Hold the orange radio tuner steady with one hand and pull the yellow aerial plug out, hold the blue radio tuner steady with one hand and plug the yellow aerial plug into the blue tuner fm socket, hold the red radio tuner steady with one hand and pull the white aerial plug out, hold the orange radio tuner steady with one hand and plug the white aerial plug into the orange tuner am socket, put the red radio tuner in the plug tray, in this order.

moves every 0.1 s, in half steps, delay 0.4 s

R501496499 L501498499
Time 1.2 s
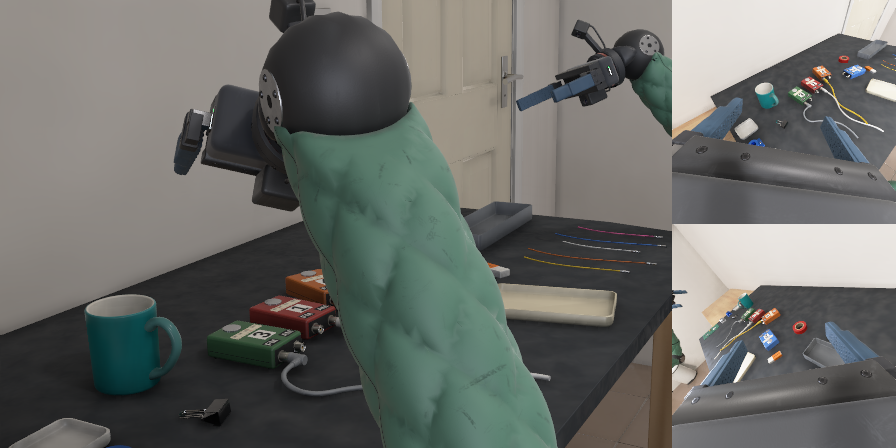C514 R581540629411531466472521594110e704616606 L480531429469540586594529520110e543610322

hold
R502498496
R502498496e497498497 L502498496e503500503
Re497496494 Le507498502
Re499492493 Le510496502
Re500492492 L501500499e511496503
Re499492490 Le511494503
Re501490489 Le513494502
R501498499e502488487 Le517492501
R501498499e501486486 Le518490499
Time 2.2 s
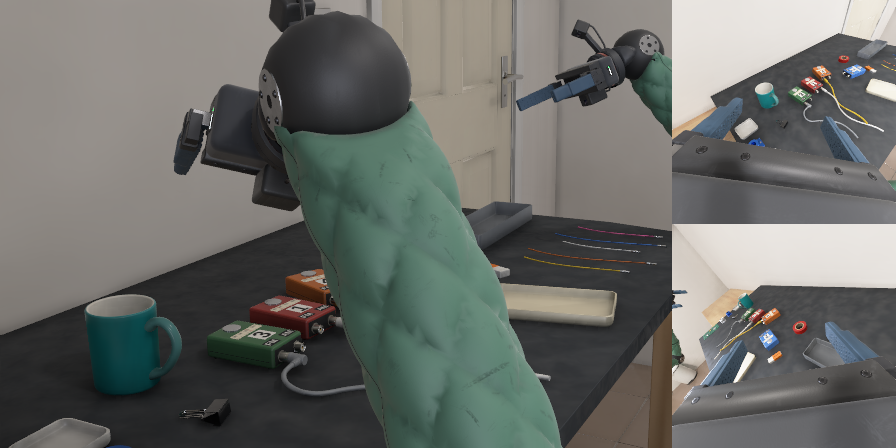C514 R582540629411531466472521594110e705614605 L480531429469540586594529520110e546609322

Re502486485 Le518488499
Re504484483 Le520488501
Re502482482 L501500499e523486501
Re504480480 Le525484501
Re504480480 Le525484501
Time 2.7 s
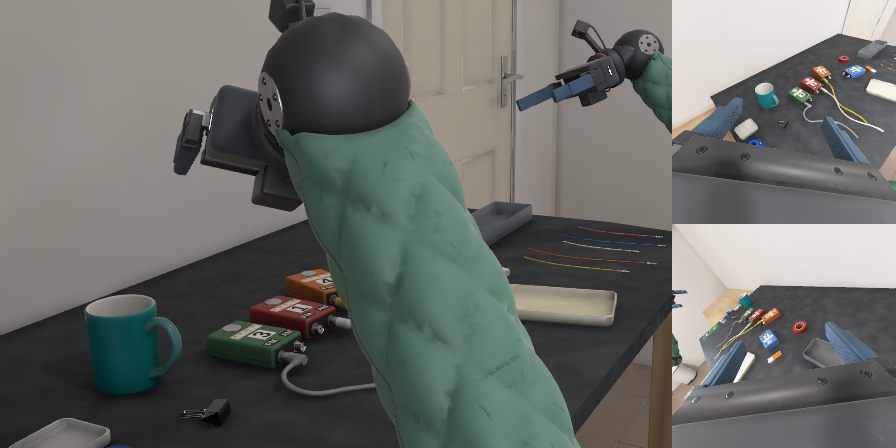C514 R581540629411531466472521594110e707612601 L480531429469540586594529520110e550606321

Re504478480 Le524484503
Re504478480 Le525482501
Re504476480 Le525480501
Re504476480 Le525480501
Re504476480 Le524480503
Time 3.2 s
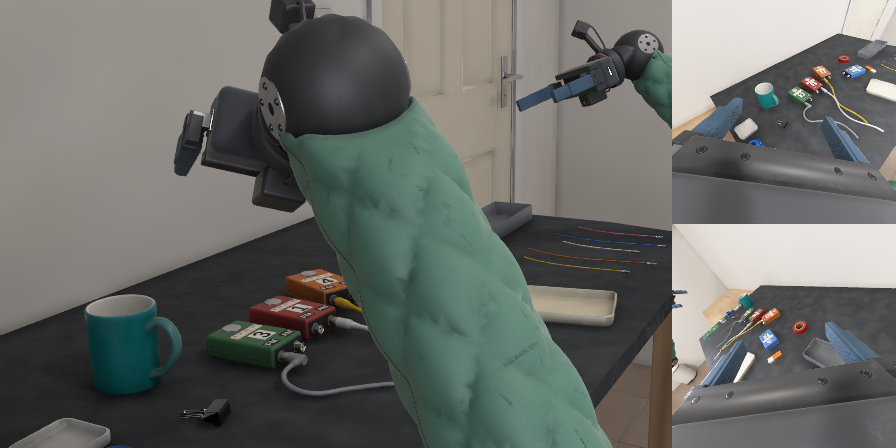C514 R581540629411531466472521594110e709607596 L480532429469540586594529520110e557601320

Re502476482 Le524480503
Re502474482 Le524478503
Re502474482 Le524478503
Re502474482 Le522478504
Re502474482 Le522478504
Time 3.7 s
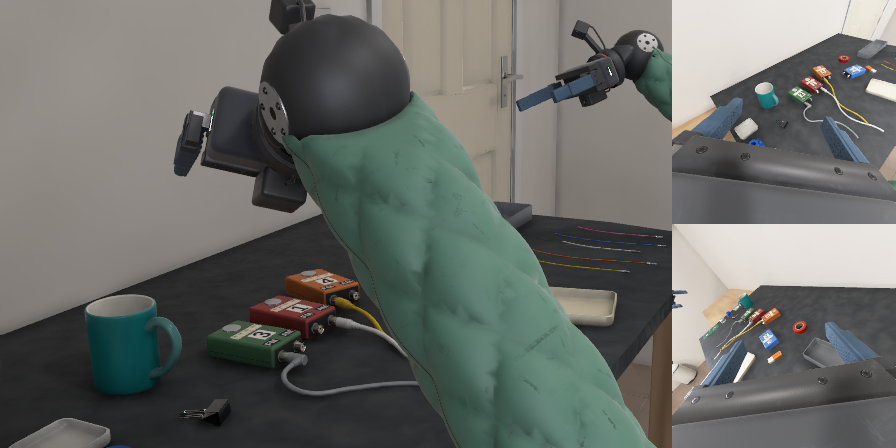C514 R581540629411531466472521594110e711601590 L480532429469540586594529520110e564596320

Re501472483 Le522476504
Re501472483 Le522476504
Re501472480 Le522474504
Re499472482 Le521474505
Re501472483 Le521476505
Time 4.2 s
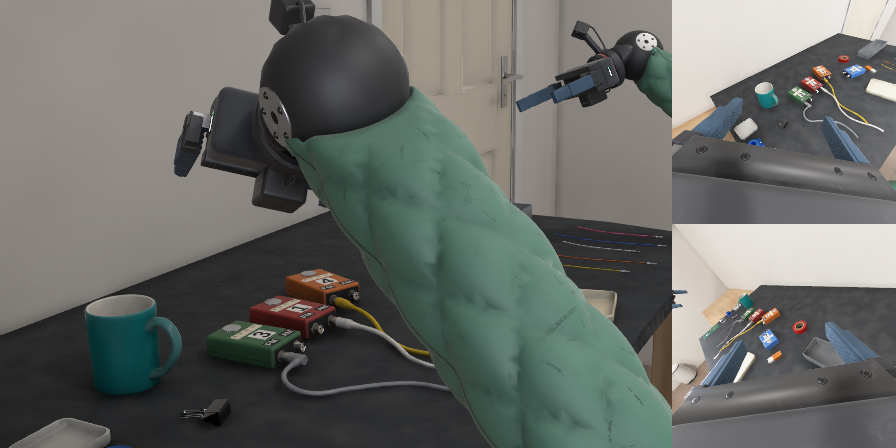C514 R581540629411531466472521594110e713594585 L480532429469540586594529520110e571590319

Re499472484 Le519476507
R503496497e498478489 Le514480506
Re498482491 Le510484505
Re496484496 L500496497e505486506
Re496486496 Le505488506
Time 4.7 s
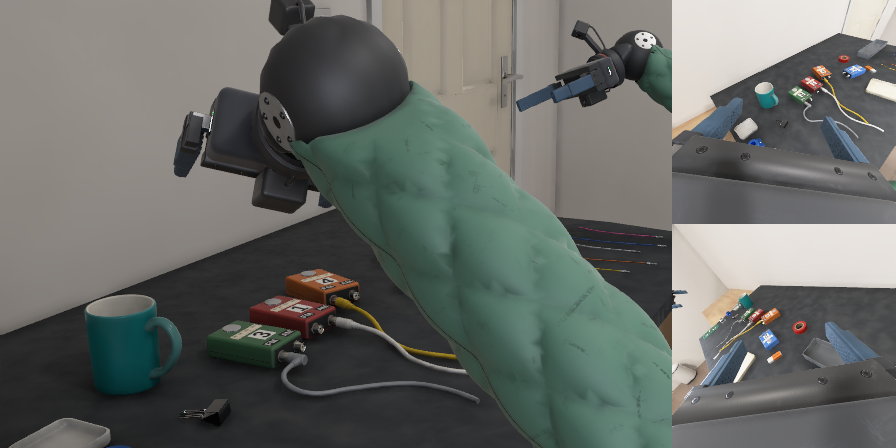C514 R581540629411531466472521594110e715587579 L480532429469540586594529520110e578584319

hold
R500496497e494492500 Le501492504
Re494492500 L503496497
hold
hold
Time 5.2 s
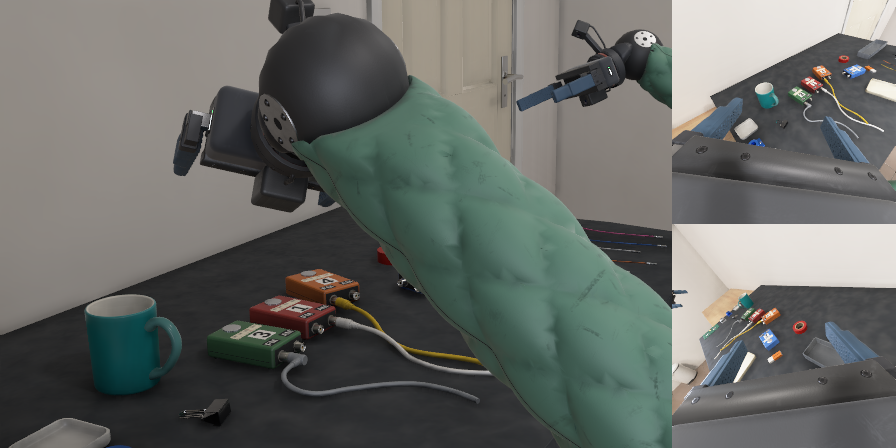C514 R582540629411531466472521594110e715584577 L480532429469540586594529520110e581580320

hold
hold
R490500492502506496470 L502504511500498500460
R480506483502512493500 L504510526499496499460
R466514474503520489500 L509518540499494496460
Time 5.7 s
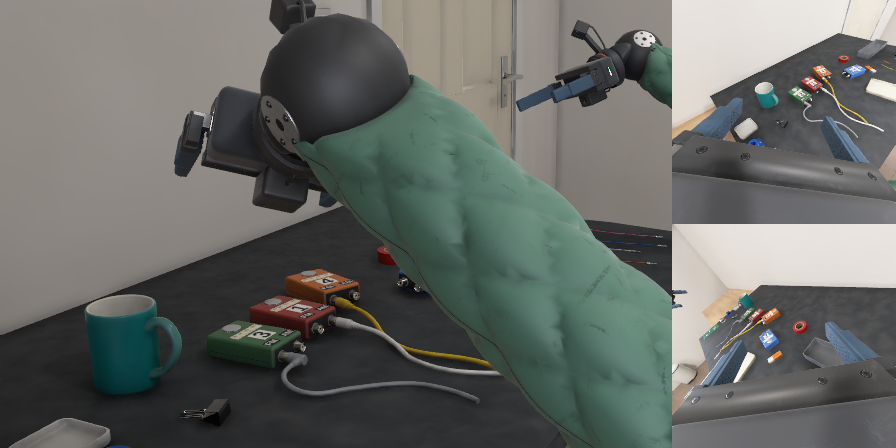C514 R581540629411531466472521594110e715583576 L480531429469540586594529520110e581579320

R456520470504526483500 L510524550497494494460
R451520466504530480500e483502502 L511528557497494494460e491520543
R448520466502532479500e470504503 L511526560497492494463e491522549
R447522465501534477500e460504504 L513528562497492494500e493524552
R449522465498534477500e449504503 L513528562497492494500
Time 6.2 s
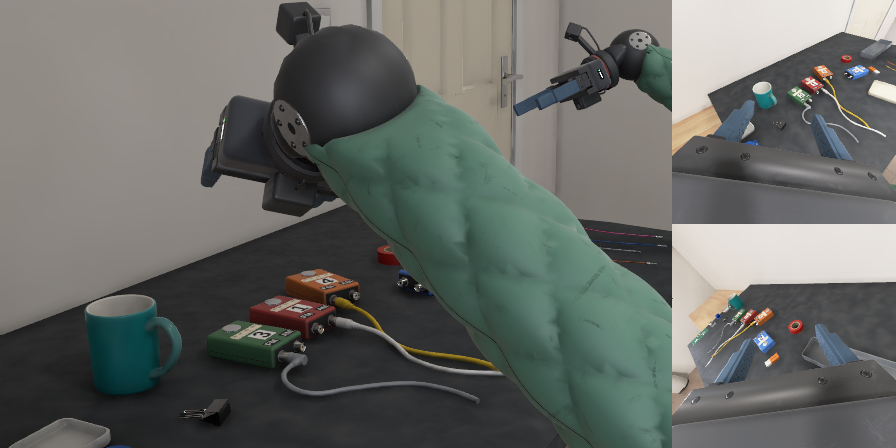C514 R574544625410539479486521597080e716583576 L481536437467542585594527523062e581582324

R448524463495532477500e435508500 L513530562497492494500
R445524463495532477500e422512495 L512530564497492494500
R441526462495534477500 L512532570497490494500
R436528456494536478500 L513536577497490494500
R429532451492534480500 L517542584496490493500
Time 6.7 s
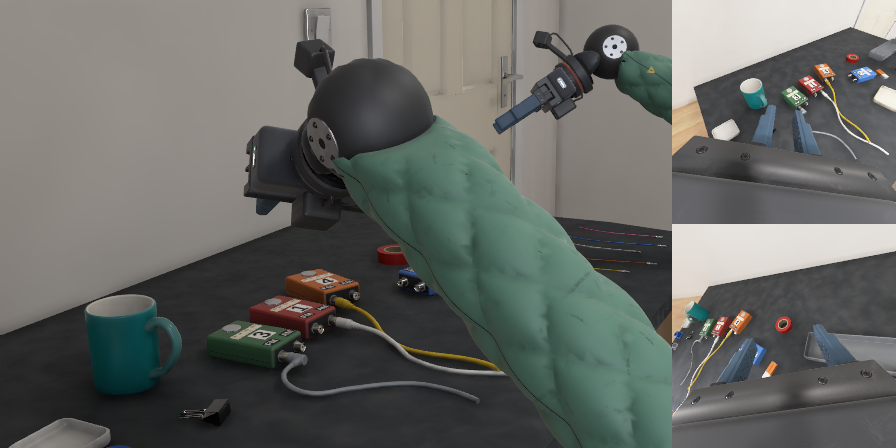C514 R560550616418557504519522596080e706585576 L484544454464546581593522529025e580587336

R423534448492532483500 L518544592498488491500e503530592
R416536444492530485500 L519548599496488490500e508532604
R415538442492526488500e407490493 L519550601496488490500e512528605
R415538442492522491500e435462535 L518546600498488491500e512522603
R419538446495520494500e444446554 L519546601498488491500e513518601
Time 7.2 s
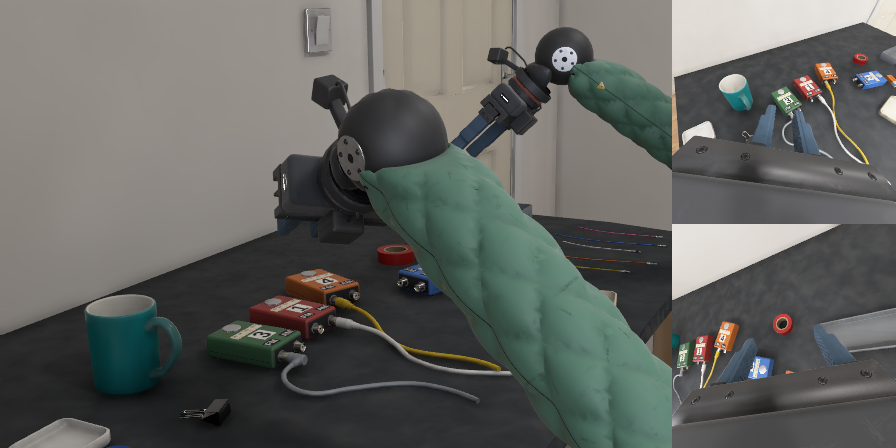C514 R542559606433571522550521584080e682589571 L487554475459550576591518537025e581594354

R418538445496516496500e439444552 L520548603496488490500e515516603
R415538442497512497500e433440548 L519550601496488490500e519512604
R415538442497510497500e427440542 L516550599499488490500
R417538441499510499500e422440533 L516546599499488490500
R415538439499508499500e417438527 L518546603499488490500e481488566
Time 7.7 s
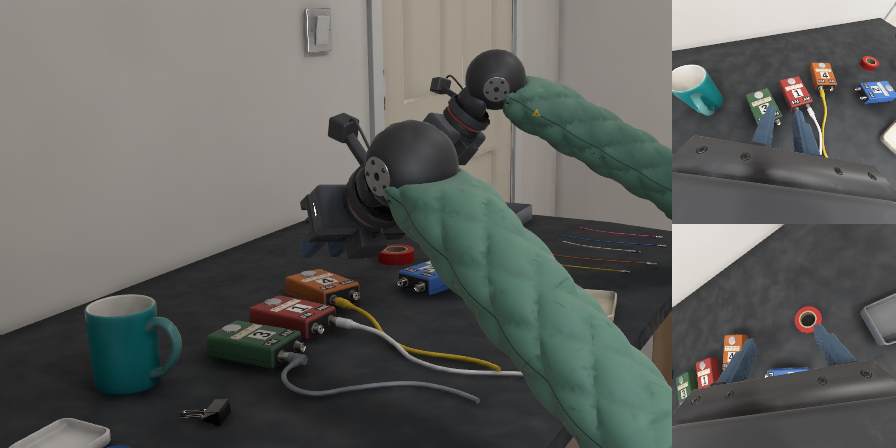C514 R520570591445578530568521570080e664581577 L491568502457556570588511546025e585600379

R417538441497508500500e413436520 L519546601499488490500e402454499
R423534448497508500500e415440510 L514544587498488491500e352426459
R433530453497508500500e419446503 L511540571498490491500e353416466
R452522465496508498500e436454501 L510528550499494493500e394432488
R470512476496506498500e450462502 L508516533e432452500
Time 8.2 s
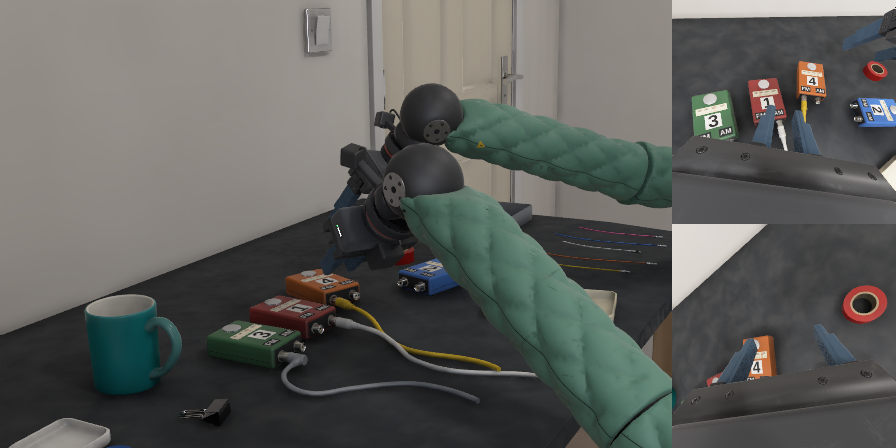C514 R497581577449579535575520563080e645565586 L496581529455561565583504555025e582599396

R488502489e470478500 L506506516500500497500e466474504
Le484488503
L502496496
hold
hold
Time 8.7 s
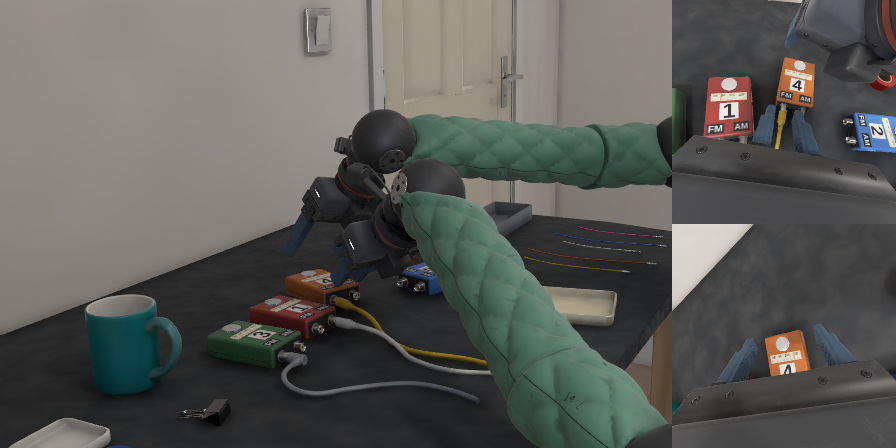C514 R486587570452580536579521558080e632554588 L498588542454564561580501560025e559585392

R500498497
R502496496
R502494496 L503494497
R502494496
hold
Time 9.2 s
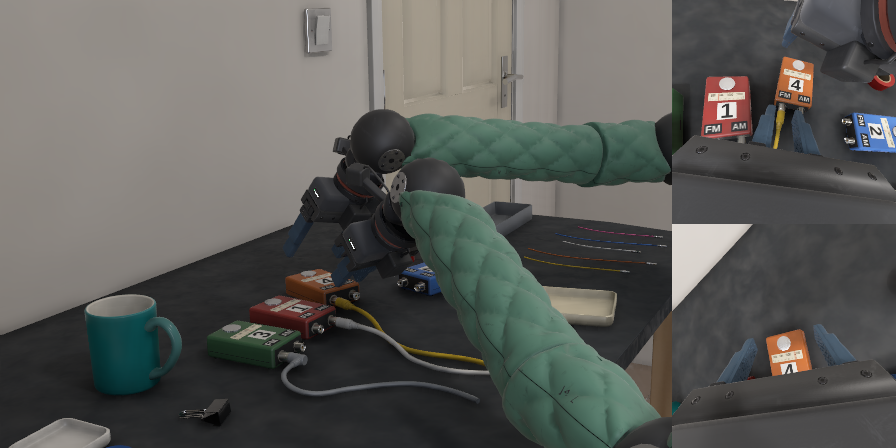C514 R486587570452580536579521558080e632554588 L498588542454565561580500559025e559585391

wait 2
R497510494e486488499 L496512501e489492502
R493526493e481480503 L493528507503498500500e479482500
R492534494e482488498 L491538508e472478499
R492534491 L491538508e470476500
R495528491 L494530505e476480503
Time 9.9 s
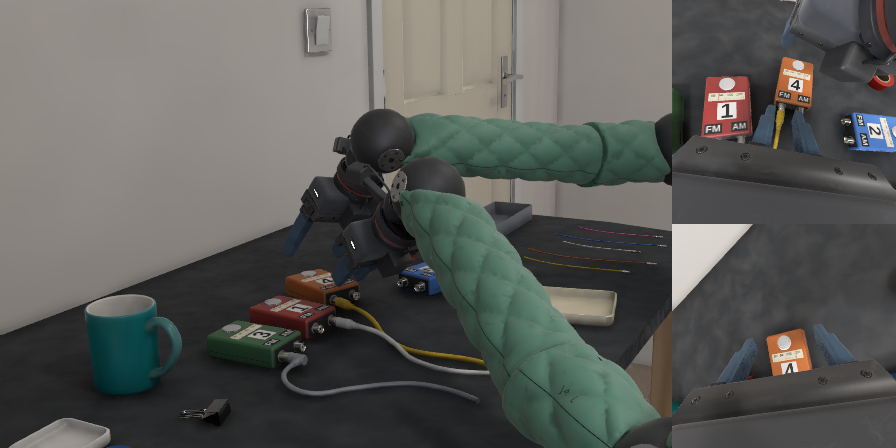C514 R486587570452580536579521558080e632554588 L498588542455565561580500559025e558584391

R497516494 L497518503e483484505
R500506497 L501510501e488490508
R501504499 L500504500e491492508
hold
L501498499
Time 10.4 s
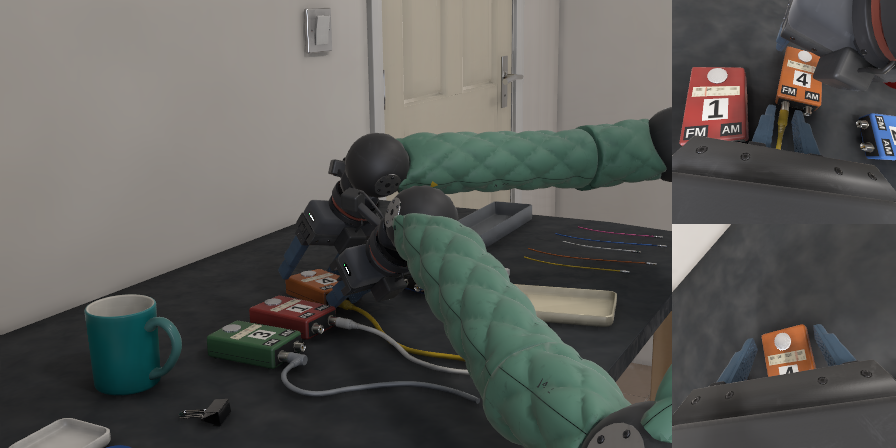C514 R483596568452580536579521558080e630553587 L496598545454564562580500560025e553580389

R500496497
R500496497500498500460 L503498497500500500475
R500496497500498500460
R501496499500500500460
R503496497500500500460
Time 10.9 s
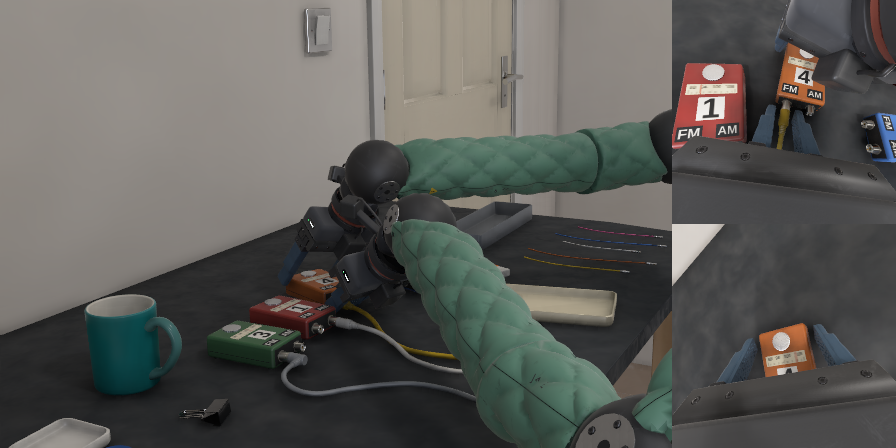C514 R483597568452580536579521558080e630553587 L496599545454564562580500560025e552579389

R503496497500500500490
R501496499500500500490
R500496497501500499490
hold
hold
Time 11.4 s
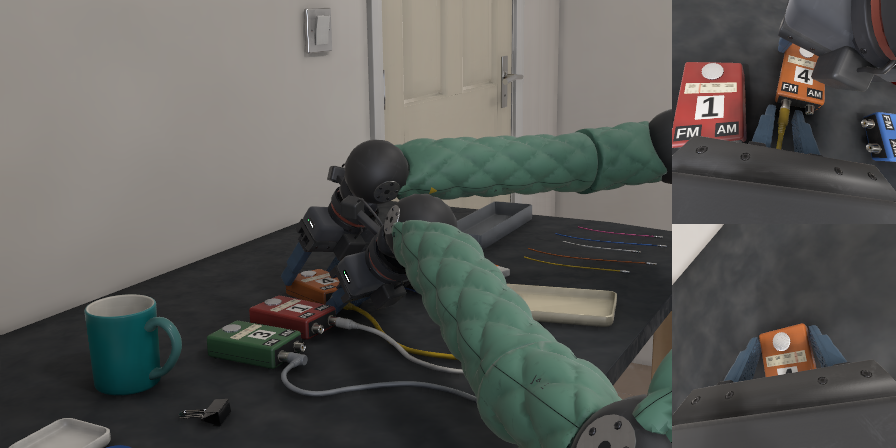C514 R483597568452580535578521559067e631553587 L496599545454564562580500560023e552579389

R501496499
L501496499
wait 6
R503494497
hold
hold
L500496497
hold
hold
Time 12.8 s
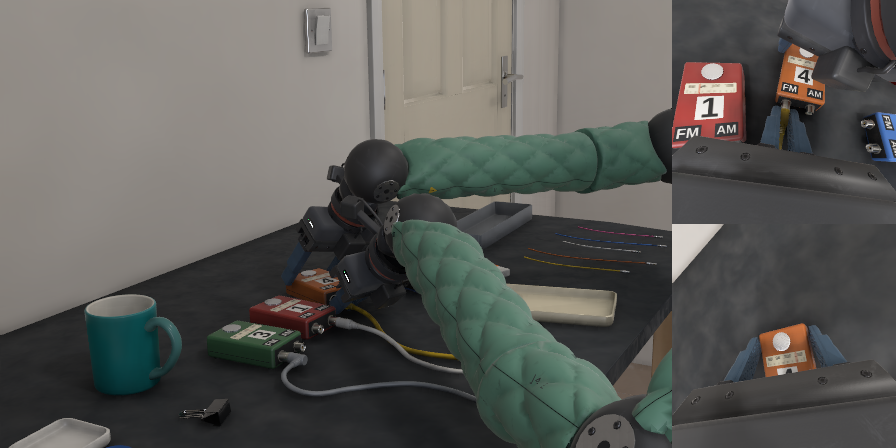C514 R483597568453580536578520559067e630553587 L496599545454564562580500560011e552579389

R501498499 L503496494
L505496493e490492501
R501498499501500501500 L509496489e485488495
L512496484e485486489
L515496481e487488485
L515496478e485486484
L512496484e489490491
L505494490
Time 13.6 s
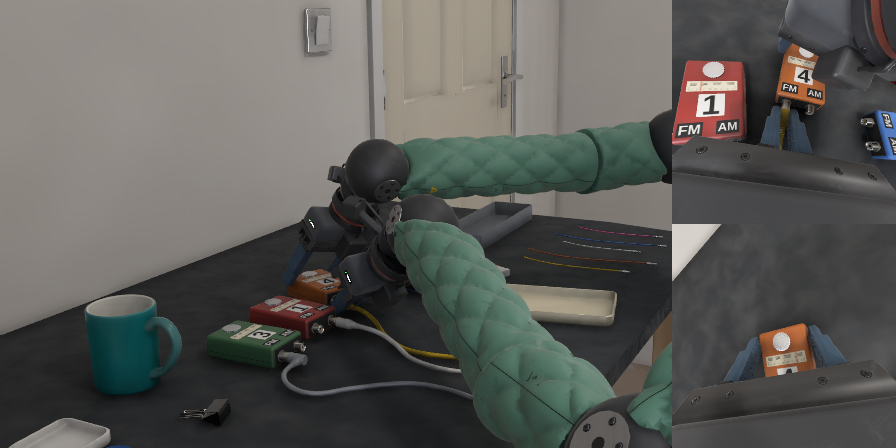C514 R484597567452581535578521559067e631553587 L497599544454564562580500560011e550578387

hold
hold
R501498499500500500513 L501498499
hold
hold
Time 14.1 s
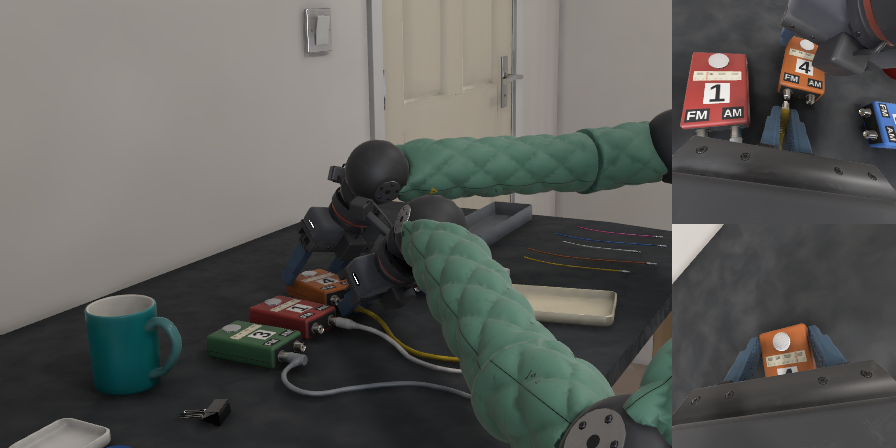C514 R484597568452580536578520559067e631553587 L499599541454564562580500560011e548576384

hold
R501492499 L501494499
R506476500 L501476499
R508456503 L501456499
R512428508 L501428499
R518414508500498500500 L504412499500502500500
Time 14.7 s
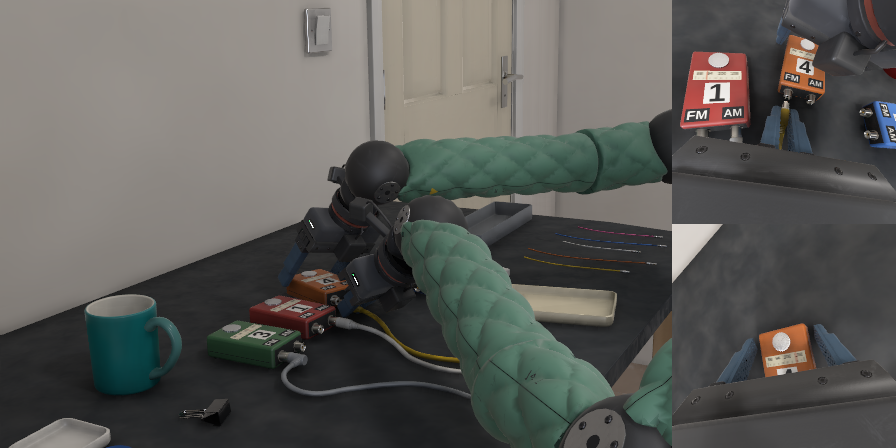C514 R483597568452580536578520559080e631553587 L499599541454564562580500560011e548576384

R529416509503486500500 L509410498500508500500
R538434509507474502500 L516428499500516500500
R542460508510466502500 L520458498500522500500
R542482502510462502500 L523480498500526500500
R541498501508460503500 L523494495500528500500e476472479
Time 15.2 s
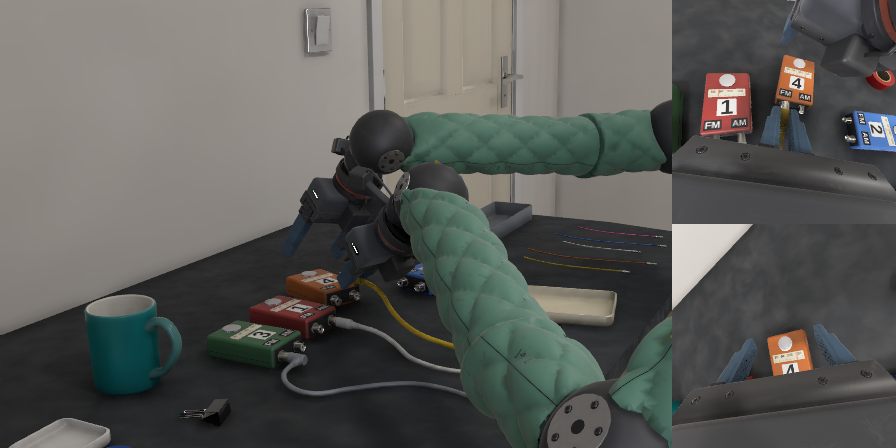C514 R486583570451580535577521560080e634548594 L499584541454564562581500559011e543571384

R541498501508460503500 L524494497500526500500e475470485
R540498502507460505500 L524494497500526500500
R541496501507460505500 L526494498501526499500
R543498499508458506500 L524494497501526499500
R541498498508460506500e549472531 L523496495500526500500
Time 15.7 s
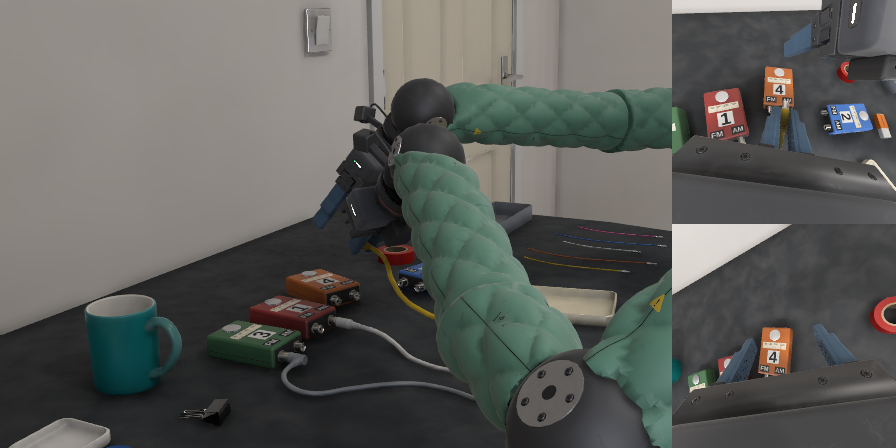C514 R497576572440577524554516583080e649542605 L504577541468564570591500542011e537564379

R541498501507460507500 L523496495500526500500
R540496502504460507500 L523494495500526500500
R542498502504460507500 L523494495500526500500
R541498501504460507500 L524494497499526499500
R543498499505460509500 L524494497499526499500
